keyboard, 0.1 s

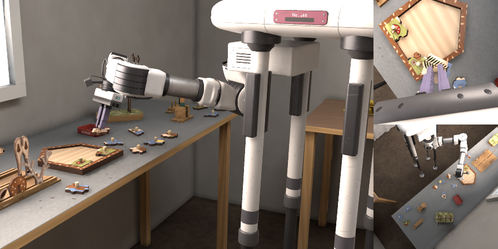R -297 433 1642, -25 94 -22, -67 -1 74, 10. Base. Camera 1385, 0 25 97, 100 -1 0

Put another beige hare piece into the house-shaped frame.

> a5 s8 q4 x10
